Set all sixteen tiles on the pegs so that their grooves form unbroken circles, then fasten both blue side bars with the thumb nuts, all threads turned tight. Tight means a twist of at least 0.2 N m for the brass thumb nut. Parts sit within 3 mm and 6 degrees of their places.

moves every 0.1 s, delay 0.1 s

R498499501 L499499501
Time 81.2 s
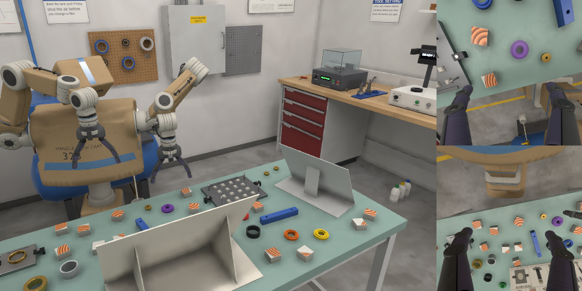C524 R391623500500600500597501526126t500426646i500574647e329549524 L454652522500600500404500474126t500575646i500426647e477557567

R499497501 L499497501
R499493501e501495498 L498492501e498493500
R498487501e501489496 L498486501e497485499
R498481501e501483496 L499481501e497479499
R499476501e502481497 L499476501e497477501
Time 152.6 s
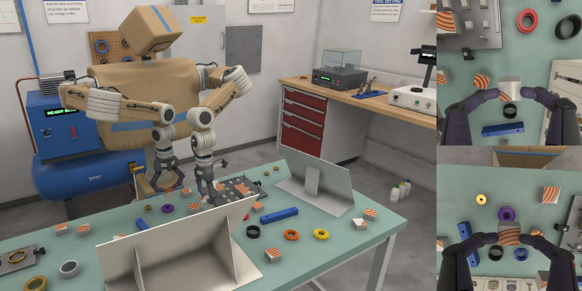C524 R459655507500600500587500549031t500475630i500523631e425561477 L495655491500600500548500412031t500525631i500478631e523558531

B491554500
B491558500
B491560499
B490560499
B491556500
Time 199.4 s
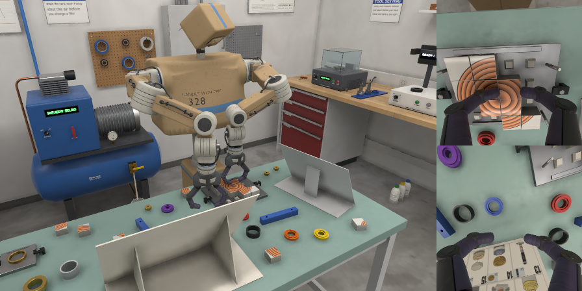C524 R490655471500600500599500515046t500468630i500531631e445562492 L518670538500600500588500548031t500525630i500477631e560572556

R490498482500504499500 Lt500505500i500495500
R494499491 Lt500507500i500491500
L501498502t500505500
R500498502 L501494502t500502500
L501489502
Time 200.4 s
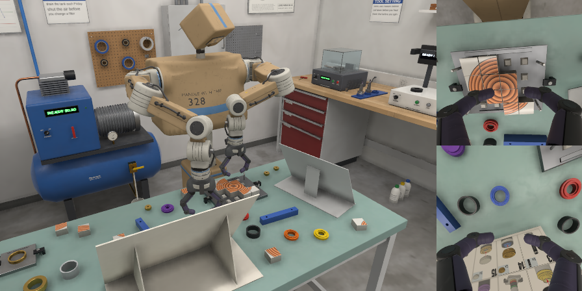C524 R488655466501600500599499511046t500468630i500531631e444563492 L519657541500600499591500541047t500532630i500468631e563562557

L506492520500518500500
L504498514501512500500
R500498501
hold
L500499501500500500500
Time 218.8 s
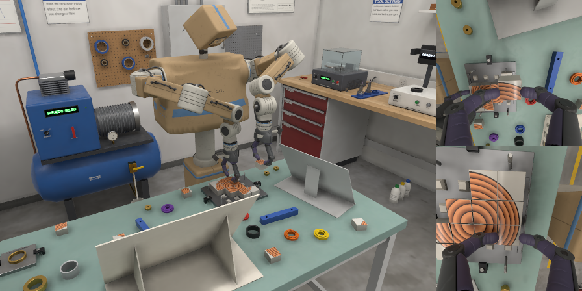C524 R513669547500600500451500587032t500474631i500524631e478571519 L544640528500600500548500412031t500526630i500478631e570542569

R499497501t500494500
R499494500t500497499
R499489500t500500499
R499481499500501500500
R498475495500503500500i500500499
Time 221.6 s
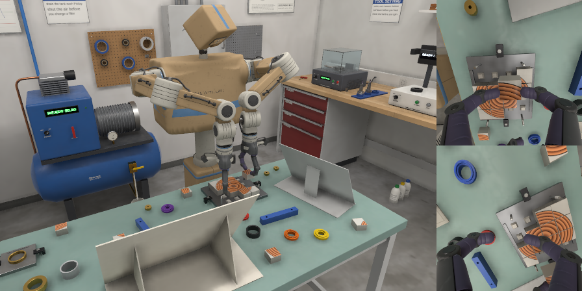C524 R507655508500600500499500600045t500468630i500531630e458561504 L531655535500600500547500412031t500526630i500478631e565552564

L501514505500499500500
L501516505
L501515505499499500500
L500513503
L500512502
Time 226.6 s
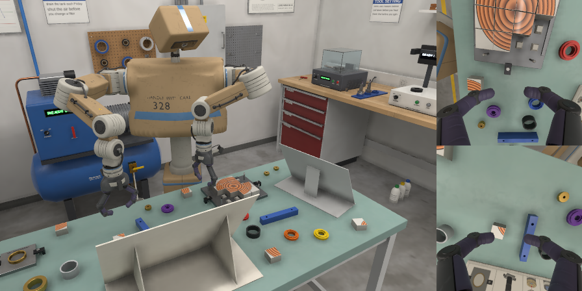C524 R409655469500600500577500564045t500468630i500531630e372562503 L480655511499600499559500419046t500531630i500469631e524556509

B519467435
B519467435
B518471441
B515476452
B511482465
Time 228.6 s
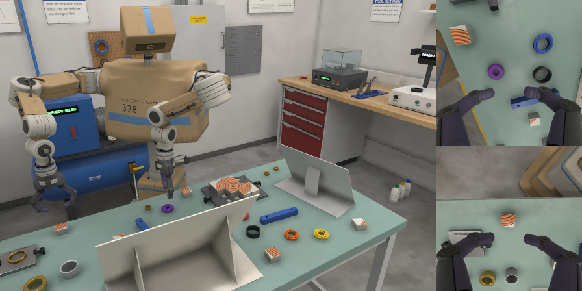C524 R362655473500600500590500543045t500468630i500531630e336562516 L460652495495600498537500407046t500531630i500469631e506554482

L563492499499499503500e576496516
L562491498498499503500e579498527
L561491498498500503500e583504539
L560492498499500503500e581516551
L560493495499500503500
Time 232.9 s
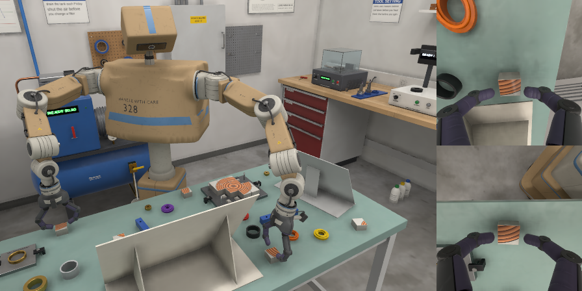C524 R361673473500600500590500544045t500468630i500531630e339575514 L543673440480598492538500408046t500531630i500469631e544577495

L499501502
hold
R499499502
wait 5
R498499502
hold
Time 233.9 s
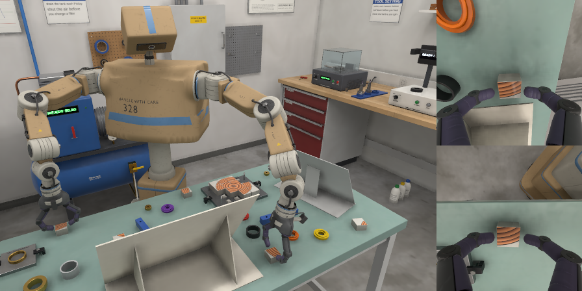C524 R361674473500600500590500544045t500468630i500531630e339575515 L543674440481598492538500408046t500531630i500469631e543577495

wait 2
Rt500503500i500495500 Lt500497500i500505500
hold
Rt500506500i500495500 Lt500494500i500505500
Rt500506500i500495500 Lt500494500i500505500
Ri500495500 Li500505500
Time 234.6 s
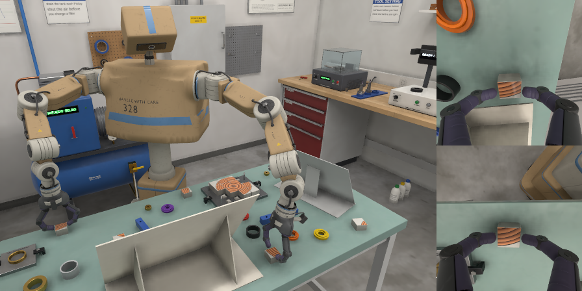C524 R361674473500600500590500544036t500473630i500526630e339575515 L543674440481598492538500408036t500527630i500474631e543577495

Rt500498500i500495500 Lt500502500i500505500
Rt500500499i500497499 Lt500502499i500501499
Rt500502498i500496498 Lt500499498i500505497
R499495501 L499495502
R499489502t500504499i500495498 L499489502t500495499i500506498
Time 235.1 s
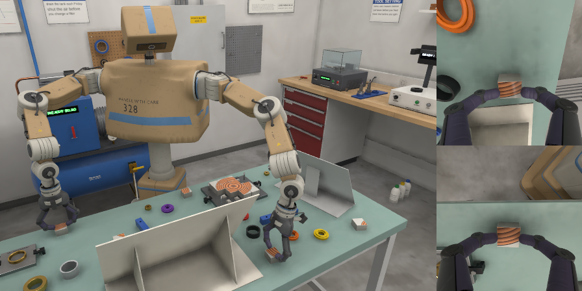C524 R361674473500600500590500544031t500474629i500523630e339575515 L543674440481598492538500408032t500526630i500478630e544577495

R499480502 L499480503i500507498
R500470502500501500500t500505499i500494498 L499472504t500494498i500508497
R507464500500513500500i500493498 L503464511499505499500t500494497i500510496
R518463498501533500500t500506498i500492497e513484495 L510460524498514497500t500493497i500511496
R528470497501548500500i500490496e523487492 L515468540497525495500t500492497i500511495
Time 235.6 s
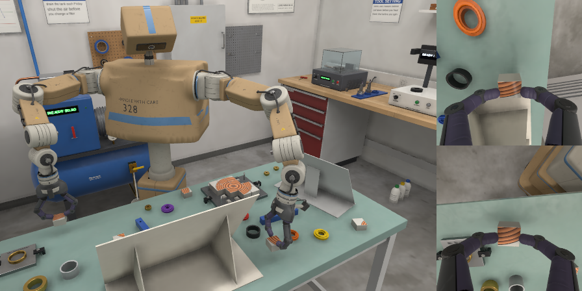C524 R365659472500600500598500522031t500475630i500523630e338566514 L545659444482598491530497405031t500526630i500478631e552567502

R532483496500555500500t500507497i500489496e528493491 L516483552496535493500e533494540
R533493496500558500500e531499491 L502493554496543492500
R532498496500559500500e533504493 L479497548497549491500
R531499495500558500500e535503493 L458498538497550491500
R530499495500556499500e534502496 L445499528498546492500
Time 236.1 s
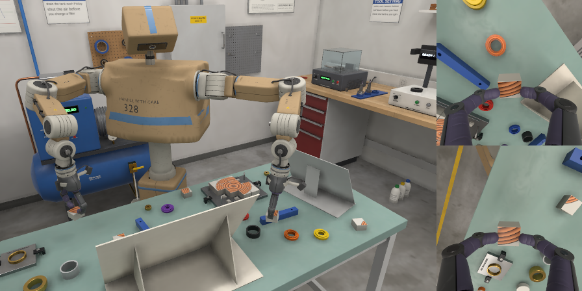C524 R383655470500600501567501426031t500475630i500523631e353565511 L540655468492599494453491412031t500525631i500478631e565566519

R527499496499548499500e531503497 L439499521500543493500
R521499498499537500500e525506497 L438499519501541494500e472490463
R513499499499524500500e517503500 L437499518501540495500
R505499502500510500500 L440499519502539495500
L437497518502541495500
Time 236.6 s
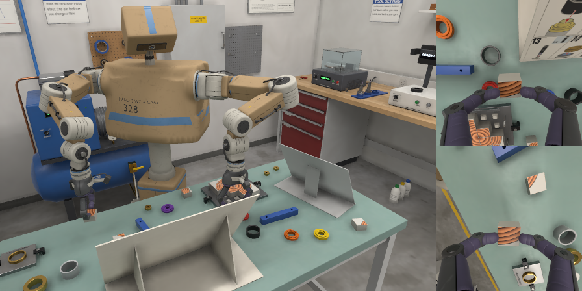C524 R393655468500600500515500401031t500475630i500523631e363566510 L508655477501600497405500469031t500525631i500478631e550560500

L437499518503540495500e439491459
L439499518504539495500e432490465
L440498517504539495500e429493473
L439498518505540496500e427497481
L439499518505540496500e425499490
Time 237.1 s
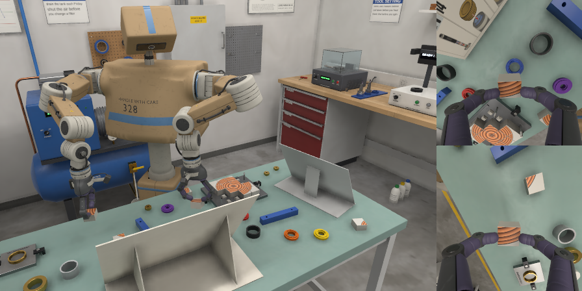C524 R392655468500600500515500401031t500475630i500523631e364566510 L475655486510600500410509543031t500525631i500478631e513557482

L439499517506539496500
L439499517506538496500
L441498517507538497500
L444498516507536497500
R500498502500501500500 L451498514507532498500
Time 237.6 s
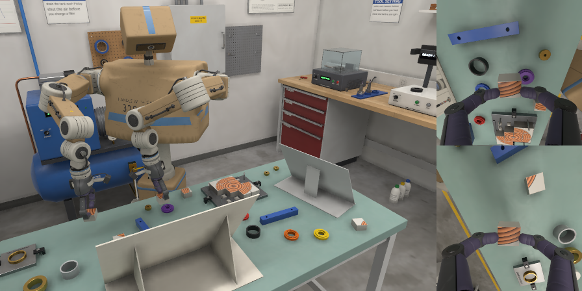C524 R392655468500600500515500401031t500475630i500523631e364566510 L443655494519598502461505592031t500525631i500478631e475557486

L463499511505524499500
L477499507503515500500
L491498503501507500500
L499498501
Ri500488494
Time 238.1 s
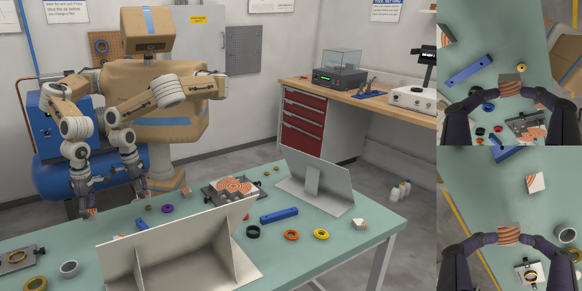C524 R392655468500600500514500401031t500475630i500523631e364566510 L432655496521598503486500599031t500525631i500478631e463557492

L501499501
hold
L501499501
L502500500
hold
hold
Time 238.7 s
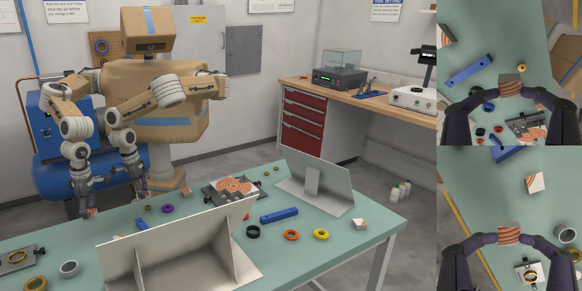C524 R392655468500600500514500401031t500475630i500523631e364566510 L433655496521598503485500599031t500525631i500478631e463557492

L501498501
hold
hold
B497504504
B490514511
B481524520
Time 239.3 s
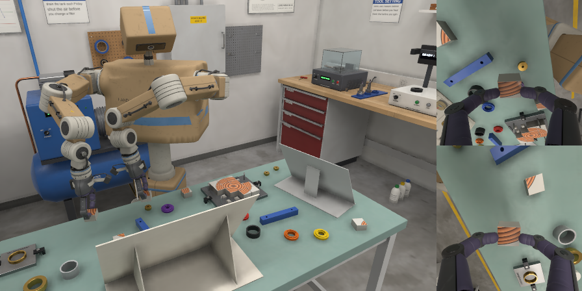C524 R398655469501600501516500401031t500475630i500523631e368566510 L438655498521598503483500599031t500525631i500478631e467557493

B474533527
B469539533
B468541535
B469539533
B473534529
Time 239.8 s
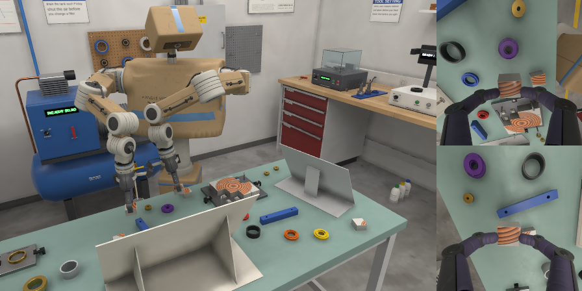C524 R432654477500600500527500404031t500475630i500523631e397566515 L469655510520598505472500596031t500525631i500478631e499557509

B479527523
B487517514
B494509506
B494510507
B489519515
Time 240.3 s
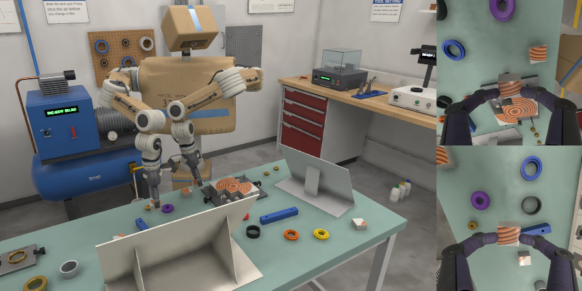C524 R446655481500600501532501405031t500475630i500523631e411567518 L481655516520598507467500595031t500525631i500478631e512557518

B482530523
B477538529
B475542532
B473545534
B474542532
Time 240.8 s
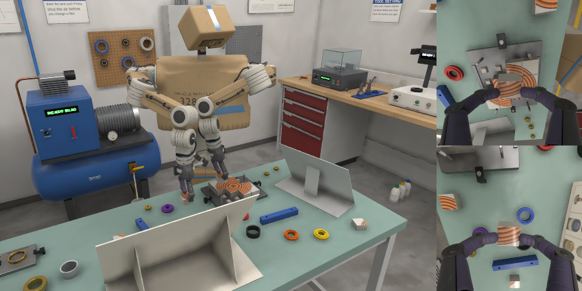C524 R483654494500600500543500410031t500475630i500523631e440566524 L513655533519598509456500590031t500525631i500478631e541557535

B478535527
B484528521
B491516512
hold
hold
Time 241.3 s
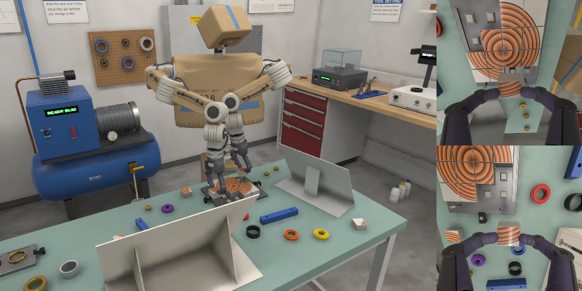C524 R498655500500600500548500412031t500475630i500523631e456567530 L527655541518598510452500588031t500525631i500478631e556557547

hold
hold
hold
hold
hold
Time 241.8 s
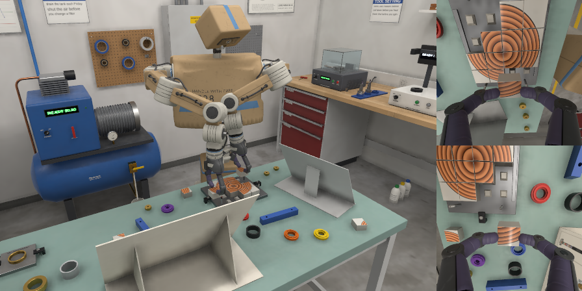C524 R498655500500600500548500412031t500475630i500523631e456566530 L526655541518598510452500588031t500525631i500478631e556557547

hold
hold
hold
hold
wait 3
L502505508
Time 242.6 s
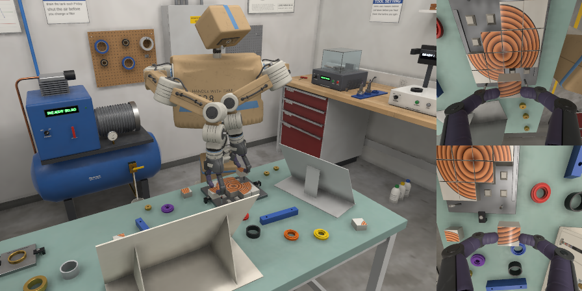C524 R497655500500600500548500412031t500475630i500523631e456566530 L526655540518598510452500588031t500525631i500478631e556557547

L504511513
L504514511
R500498502 L502515506
L500515503
L500513501
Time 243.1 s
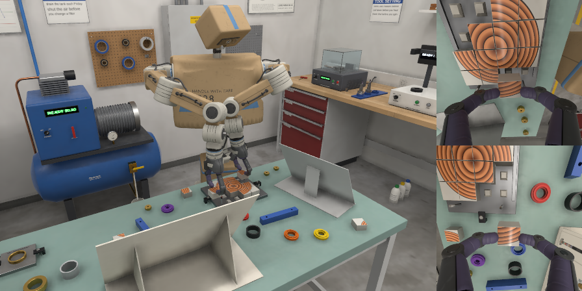C524 R498655500500600500548500412031t500475630i500523631e456566530 L527662544518598510452500588031t500525631i500478631e556563546

L500511499
L499510498t500492495i500511496
L499508499
L499506500
L500504501
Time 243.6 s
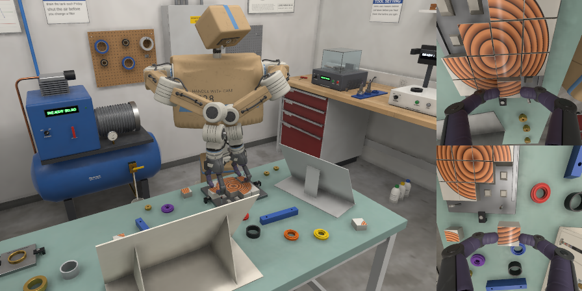C524 R498655500500600500548500412031t500475630i500523631e456566530 L527668543518598510452500588031t500525630i500477632e555567546

L501502501
hold
hold
L500499501t500496499i500506498
Lt500499500i500501500
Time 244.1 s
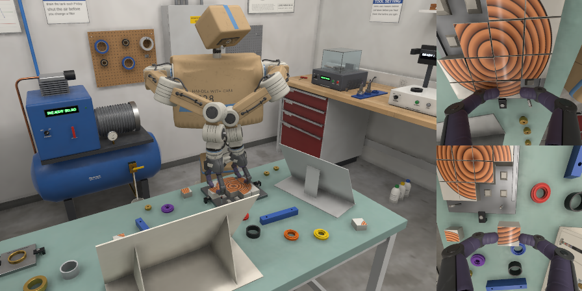C524 R498655500500600500548500412031t500475630i500523631e456566530 L527670543518598510452500588031t500525630i500477632e555567546

Lt500502500i500498500
Lt500505500i500495500
Lt500508500i500490500
L500497501t500505500i500490499
L500493501i500491499
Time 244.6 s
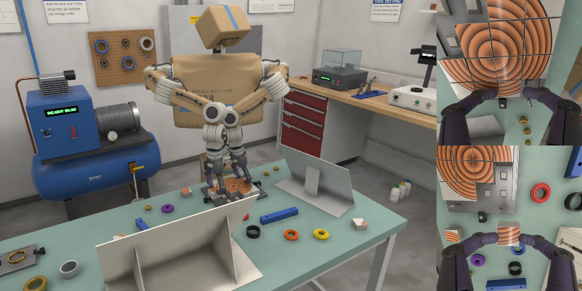C524 R498655500500600500548500412031t500475630i500523631e456566530 L527669543518598510452500588045t500532630i500470631e555567546

L501487501i500497499
L503478500499499500500i500501500
L508470496499497501500i500503500
L523471484497489504500
R501498504 L537477473494482507500
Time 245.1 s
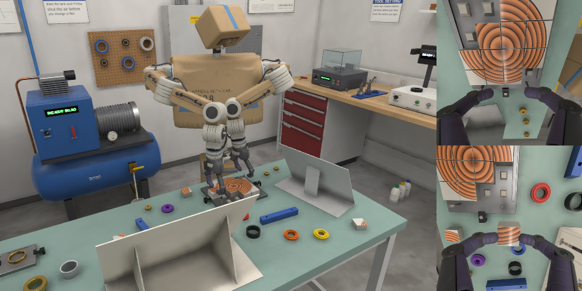C524 R497654500500600500548500412031t500475630i500523631e456566530 L531658540515599508445502584047t500532630i500468631e563559546

R506498514 L545486467493478508500
R510498526e498496499 L545494467494478508500
R513499536e500495499 L536498474495483506500
R514499541e503498500 L526499481496487505500
R512498537e505500501 L513499490498493503500
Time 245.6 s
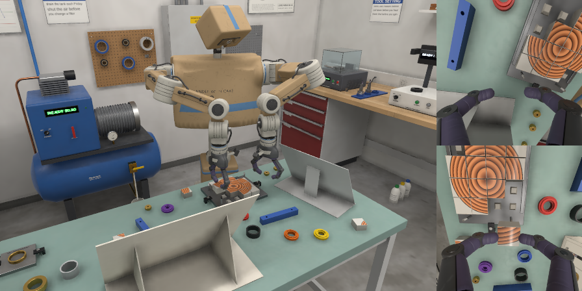C524 R503655514500600500548500412031t500475630i500523631e456565530 L551655524500600501420500560046t500532630i500469631e590557549

R508499527500499500500
R504499515
hold
hold
hold
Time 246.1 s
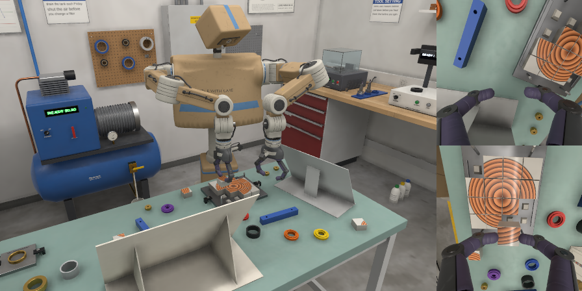C524 R506655521500600500549500413031t500475630i500523631e457565530 L552655523500600500419500559046t500532630i500469631e591557549

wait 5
L498498502
hold
hold
hold
R499506500
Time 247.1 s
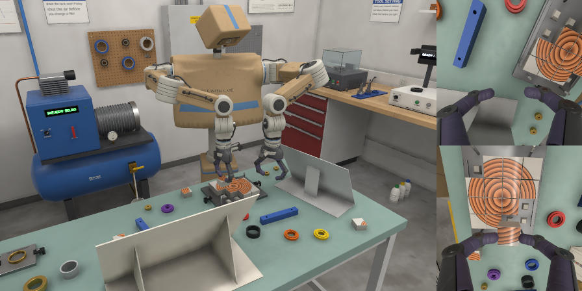C524 R506655521500600500549500413031t500475630i500523631e457565530 L552655523500600500419500559046t500532630i500469631e591557549

R500513499
R500515499499500501500
R500514499
R500513500
R499513501
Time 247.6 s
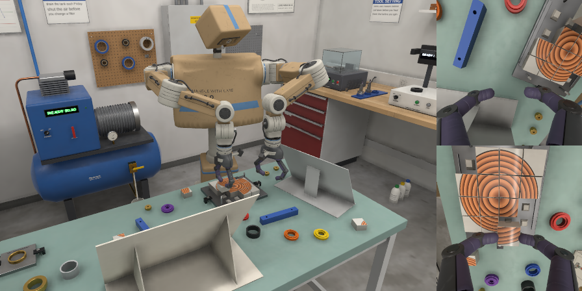C524 R506662520499600499549500413031t500475630i500523631e460570531 L552655523500600500419500559046t500532630i500469631e591557549

R499512503
R500510505
R500507504
R499505503
R499503502
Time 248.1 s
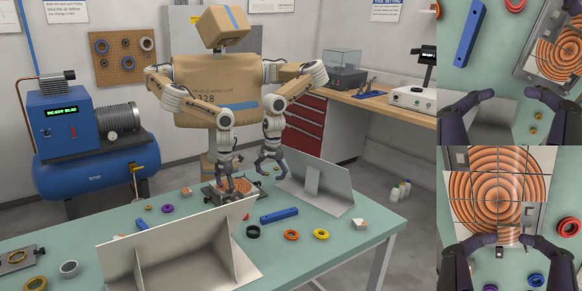C524 R506668521499600499548500413031t500475630i500523631e460574532 L552655523500600500419500559046t500532630i500469631e591557549

R499501501
R499500501
hold
hold
hold
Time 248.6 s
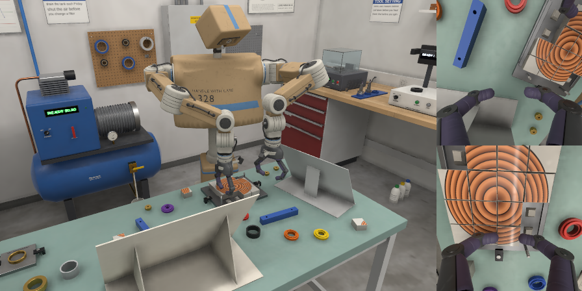C524 R506669521499600499549500413031t500475630i500523631e461575532 L552655523500600500419500559046t500532630i500469631e591557549

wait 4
R500498502t500504499i500494497 L499483501
Rt500500499i500499500 L499466501
Rt500498500i500502500 L499451502
Rt500495500i500505500 L500444502500499499500
R498498501t500493500i500509500 L506440503500497499500e504462516
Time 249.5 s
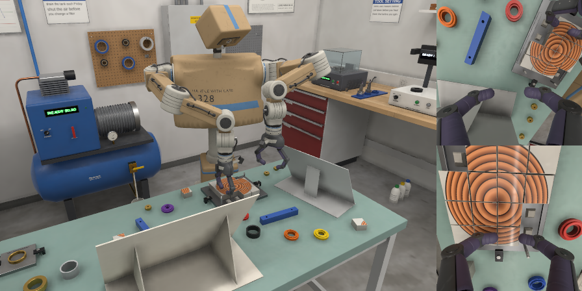C524 R507669521499600499549500413034t500473630i500524631e461575532 L552636523500600499419500558046t500532630i500469631e593545553

R498497501t500495500i500507500 L515442505501494500500e508460522
R499493501 L530453508501489500500e518466526
R499488501 L545465511501484500500e527474530
R498479501500497501500 L555480512501480500500e535488529
R497472502500491500500t500501500 L559491513501478500500e538500527
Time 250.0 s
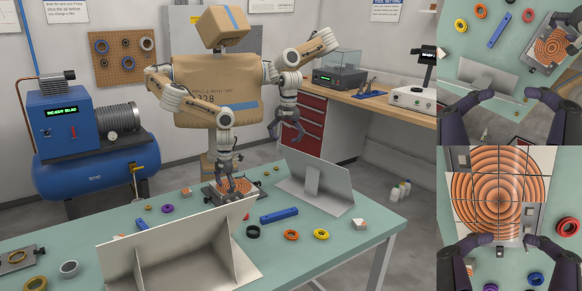C524 R506664521499600499550500413046t500468630i500531631e460572531 L571615527499600499408500538046t500532630i500469631e606529568

R493472505500474500500 L560497514501478499500e536505526
R487477508501457500500 L560499514501478499500
R484485509501448501500e490477498 L560499514500477499500
R484493509501446501500e491480499 L559499513500477499500
R485497509501444501500e492485500 L561499514500477499500e519506524
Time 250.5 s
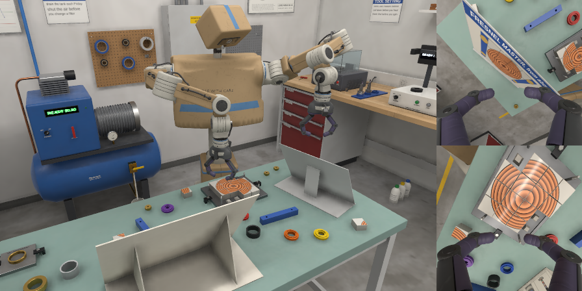C524 R501655524499600498596501471045t500469630i500531631e454559529 L603615535499600499400499498046t500532630i500469631e624534584

R485499510502444501500e492488500 L561500513500478498500e515504522
R485499510501445500500e493487500 L559503513500478498500e513507517
R485499509501445500500 L558508513500478499500
R485499509501445500500 L555513512500480498500
R485499509501445500500 L551517511500482498500
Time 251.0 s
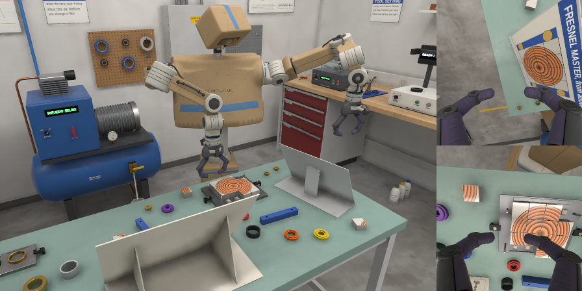C524 R493655529499600499574501568045t500469630i500531631e449553529 L635619542499600499409499459046t500532630i500469631e632539595

R485498509501446500500e498487503 L539516509500486498500
R484499510501445500500 L528513507500490498500
R484499510500445500500 L515506504500495498500
R485499509500446500500
R485499509500447500500
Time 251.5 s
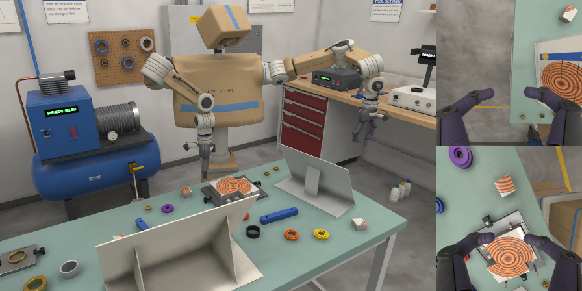C524 R486655533500600499481501598045t500469630i500531631e446546530 L648625544500600500417500445046t500532630i500469631e634544596

R487498508500452500500e494497500
R489498507500461500500e493499499
R492499505500472500500
R496499503500485500500
hold
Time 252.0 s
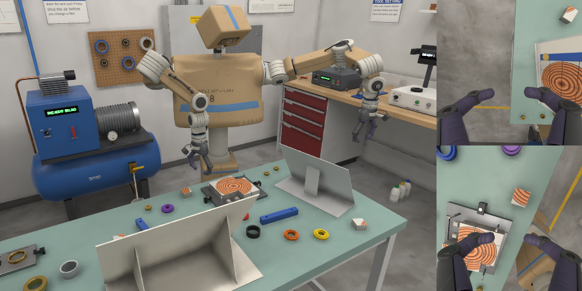C524 R481655536500600499427500569045t500469630i500531631e444545530 L648625544500600500416500445046t500532630i500469631e634544596

hold
R499499501500500500500
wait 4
L498498502
hold
L498498501
hold
hold
R499497501e496505497 L498496501e501504496
R499490501e488511492 L498489502e502501497
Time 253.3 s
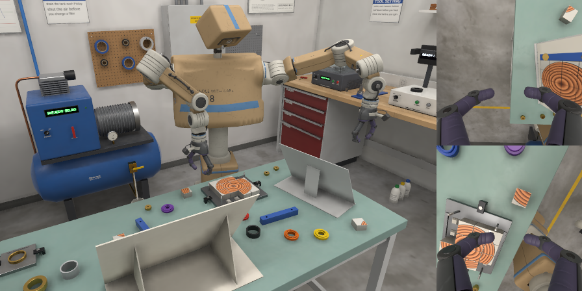C524 R481655536500600500427500568045t500469630i500531631e443545530 L648624544500600500416500445046t500532630i500469631e635544595

R498483501e484512490 L498482502e501491497
R498480501e485511491 L498479501e499482496
R498482501e489512493 L498481501e499482496
R498489501e492517495 L499488502e499489496
Re496517498
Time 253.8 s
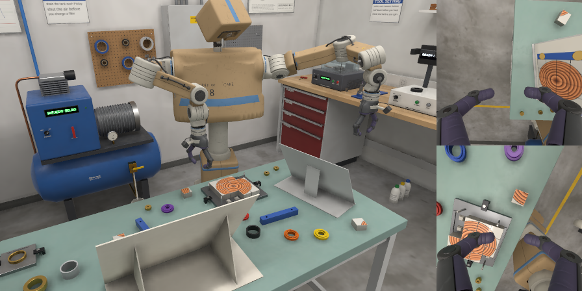C524 R481646536500600500427500568045t500469630i500531631e435552526 L648616544500600500416500445046t500532630i500469631e635538596

hold
hold
L498498501
hold
L498498501 B500500496
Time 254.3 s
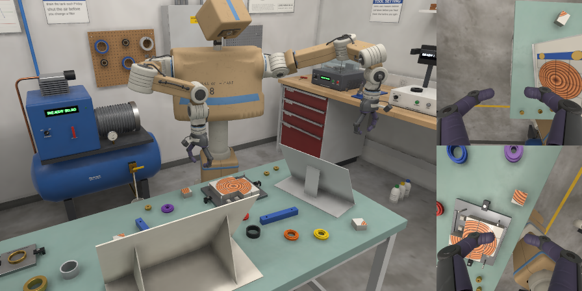C524 R481646536500600500427500568045t500469630i500531631e434554526 L648616544500600500416500445046t500532630i500469631e635538596

R499499501 B501500485
B501500471
B502500458
B503500447
B504500435
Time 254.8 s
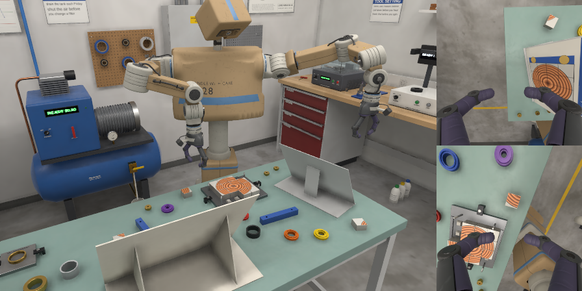C524 R474646537500600500434500575045t500469630i500531631e424554533 L641616529500600500411500454046t500532630i500469631e632538578

B504499429
B504499427
B504499427
B503500429
B503500437
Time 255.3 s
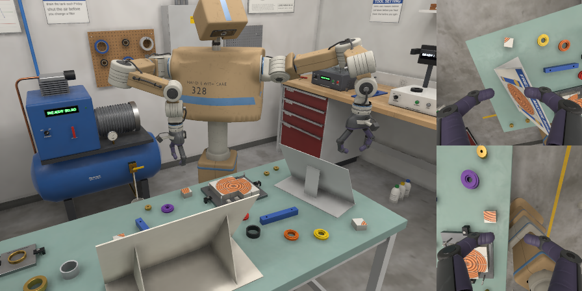C524 R453646545500600500458500591045t500469630i500531631e406554554 L610616490500600500402500481046t500532630i500469631e618538543

B503499447
B502499460
B501500472
B501500488
hold
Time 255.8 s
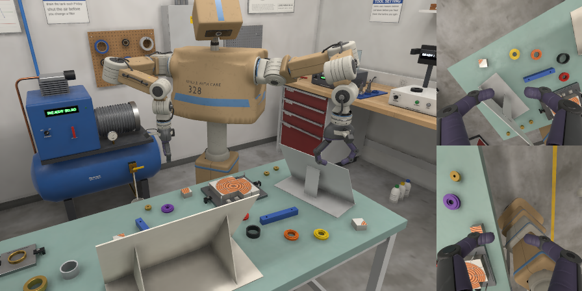C524 R444646551500600500470500596045t500469630i500531631e399554566 L593616476500600500400500494046t500532630i500469631e608538527

hold
hold
hold
L509509502
L520522502
